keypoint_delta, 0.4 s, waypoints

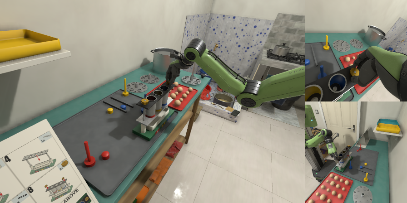R 113 350 729, -19 98 -2, -12 0 99, 20, tips 13 29 124, 25 65 125, 7 65 125, -10 43 56. Base. Camera 545, 4 55 84, 100 -7 0

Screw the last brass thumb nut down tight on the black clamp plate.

R495500500507500494503500506t500496500i500504500m500504500r500500500 B500500500
